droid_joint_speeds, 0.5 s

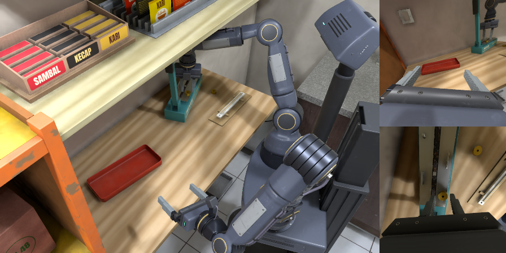R joints 7 24 12 81 -25 77 88, 499 -270 107, 0 0 -100, -98 -20 0, 36. L joints 41 -3 -14 133 76 76 20, 365 295 153, 81 -58 -13, -59 -76 -27, 110. Torso joints 433. Base. Camera 176 830 998, 20 -69 -70, -96 -28 0

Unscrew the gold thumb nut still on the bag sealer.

[0.07, 0.03, 0.07, 0.06, -0.04, -0.07, 0.04, 0.67, 0.00, 0.00, 0.00, 0.00, 0.00, 0.00, 0.00, 0.00, 0.000, 0.000, 0.000, 0.000]
